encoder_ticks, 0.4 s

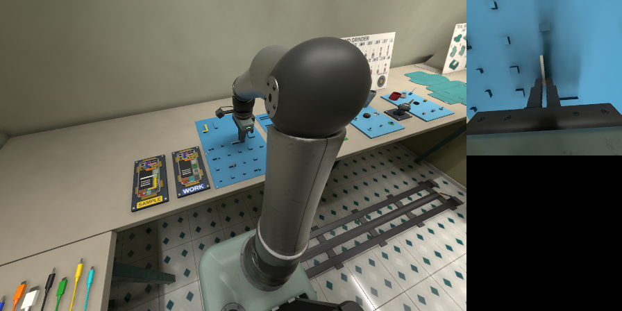R joints 4 8 -6 113 1 59 -100, 453 -72 21, 0 0 -100, 100 0 0, 7. Torso joints 330. Camera 5 124 485, 61 -22 -76, -33 -94 0
2098,2142,1981,3333,2058,2717,905,7,330

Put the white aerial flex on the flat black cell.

2086,2124,1988,3332,2055,2736,926,6,330
